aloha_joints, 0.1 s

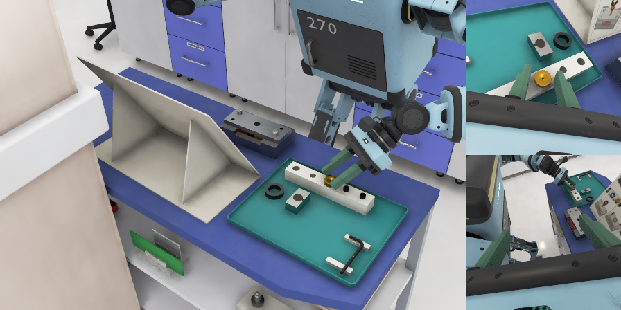R joints 54 60 21 136 -44 86 -12, 262 -233 349, 8 88 -46, 100 -8 3, 110. L joints 67 71 -64 127 -136 37 33, 492 231 54, 66 -46 -60, -57 -82 0, 38. Torso joints 456. Base. Camera 1270 663 839, -57 -53 -63, -65 76 -6
[1.174, 1.239, -1.121, 2.223, -2.367, 0.638, 0.574, 0.34, 0.950, 1.047, 0.368, 2.365, -0.765, 1.508, -0.203, 1.00, 0.456, 0.000, 0.000, 0.000]

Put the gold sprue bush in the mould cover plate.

[1.163, 1.234, -1.121, 2.217, -2.382, 0.635, 0.581, 0.34, 0.950, 1.047, 0.368, 2.365, -0.766, 1.509, -0.203, 1.00, 0.456, 0.000, 0.000, 0.000]
